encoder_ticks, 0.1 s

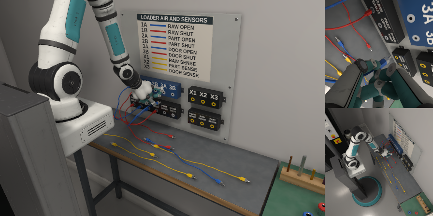R joints -7 24 140 34 -22 57, 531 5 1124, 57 -14 -81, 2 -98 19, 14, tips 0 -8 146, -14 4 120, 15 22 108, -7 7 148, 20 7 92. Torso joints 933. Base. Camera -322 -642 1646, 73 51 -46, 56 -83 -4
1971,2323,3640,2431,1799,2695,14,0,-8,146,-14,4,120,15,22,108,-7,7,148,20,7,92,933,0,0,2048

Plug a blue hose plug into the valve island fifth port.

1975,2325,3594,2319,1840,2724,0,0,0,141,-15,5,118,16,22,108,-1,-8,138,20,7,93,933,0,0,2048
